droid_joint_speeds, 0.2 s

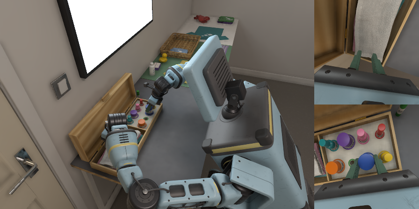R joints 141 39 -100 104 -101 76 -113, 607 -175 70, 42 1 -91, 1 -100 -1, 41. L joints 136 37 -86 89 87 -91 -38, 625 208 116, 25 0 -97, -97 -1 -25, 31. Torso joints 260. Base. Camera 205 697 899, 28 -71 -64, -93 -36 -2

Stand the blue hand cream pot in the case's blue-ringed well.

[-0.03, 0.01, -0.01, 0.01, -0.03, -0.02, 0.02, 0.66, 0.00, 0.00, 0.00, 0.00, 0.00, 0.00, 0.00, 0.72, 0.000, 0.000, 0.000, 0.00]
